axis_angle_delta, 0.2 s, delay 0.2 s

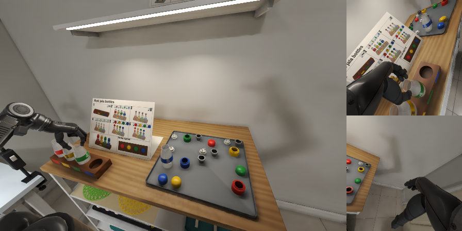R 446 -157 408, 0 0 -100, 100 0 0, 96, tips 15 -12 123, 21 106 124, 4 106 125, -13 107 122, -28 104 102. L 157 716 139, 0 0 -100, -97 25 0, 33, tips 15 -21 124, 24 -70 125, 6 -70 125, -10 -43 56, -22 -42 51. Base. Camera 122 62 510, 65 58 -49, 63 -77 -7

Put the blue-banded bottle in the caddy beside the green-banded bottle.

right position: 0.0 -0.1 0.0; rotation: 0.51 0.86 -0.02 0.1; thumb: 0.0 0.0 0.0
left position: 3.8 -5.4 4.2; rotation: 0.00 -0.02 -1.00 10.2; gripper: 5.2; thumb: 0.0 0.8 0.0; index: 0.0 -1.1 0.0; middle: 0.0 -1.0 0.0; ring: 0.0 0.2 0.7; little: 0.0 0.2 0.6
base: 0.0 0.0 0.0
